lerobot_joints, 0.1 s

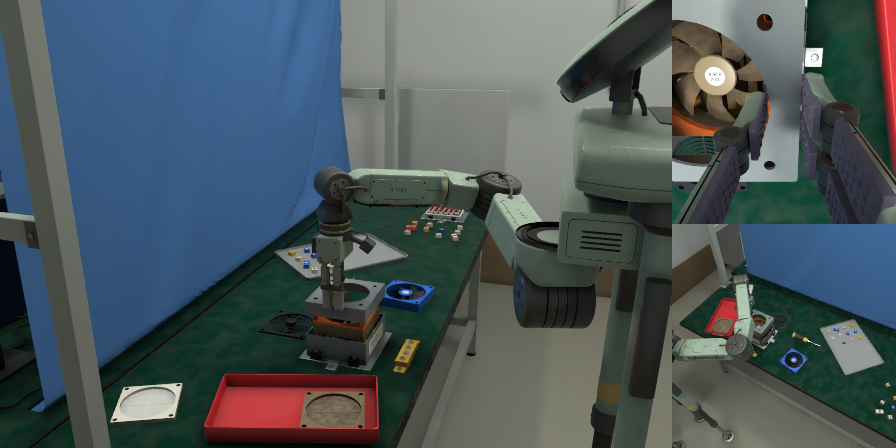R joints 74 100 -78 111 -76 97 -140, 654 -128 150, 0 1 -100, 1 100 1, 22. Torso joints 604. Base. Camera 240 1002 712, 32 -89 -31, -94 -34 -2
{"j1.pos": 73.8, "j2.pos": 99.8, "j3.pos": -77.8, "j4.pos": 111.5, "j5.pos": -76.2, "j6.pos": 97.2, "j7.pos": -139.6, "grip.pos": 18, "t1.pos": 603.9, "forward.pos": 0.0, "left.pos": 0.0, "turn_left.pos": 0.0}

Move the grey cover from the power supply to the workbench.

{"j1.pos": 70.5, "j2.pos": 104.1, "j3.pos": -73.6, "j4.pos": 105.7, "j5.pos": -71.6, "j6.pos": 101.4, "j7.pos": -140.3, "grip.pos": 14, "t1.pos": 604.0, "forward.pos": -0.1, "left.pos": 0.0, "turn_left.pos": 0.0}
